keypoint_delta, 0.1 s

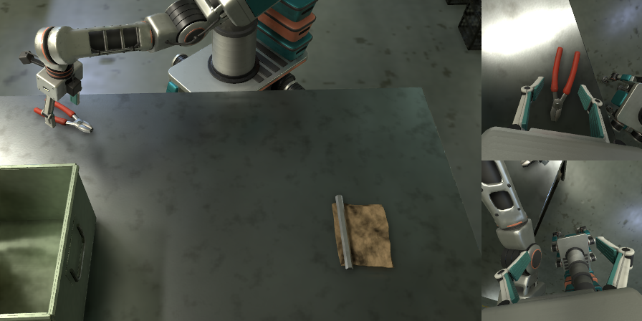R -239 805 1152, 0 100 0, -68 0 73, 144. L -448 1046 926, -23 97 13, 50 0 87, 82. Camera 1083, 2 81 59, 100 -2 0

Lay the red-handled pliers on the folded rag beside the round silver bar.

R500500500503500497497500503 L499514500501500500501499500
